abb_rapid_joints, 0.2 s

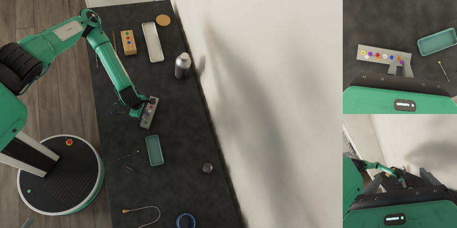R joints 50 29 -19 112 -64 70 -30, 513 -70 1465, -10 99 -7, 99 10 -1, 110. L joints -24 64 -5 117 -144 59 -131, 419 485 942, 37 10 -92, 27 -96 0, 16. Torso joints 852. Camera 683 85 2152, -12 37 -92, 85 52 10
T_ROB_R: MoveAbsJ [49.7,28.5,-19.1,111.7,-64.5,70.1,-29.7], vmax, fine, tool0;
T_ROB_R: g_MoveTo 110.0;
T_ROB_L: MoveAbsJ [-24.3,64.0,-5.3,116.6,-144.1,59.4,-130.7], vmax, fine, tool0;
T_ROB_L: g_MoveTo 15.8;
Set_torso [851.6];

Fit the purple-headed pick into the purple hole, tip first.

T_ROB_L: MoveAbsJ [-24.2,64.1,-5.3,116.4,-143.9,59.3,-130.8], vmax, fine, tool0;
T_ROB_L: g_MoveTo 0.0;
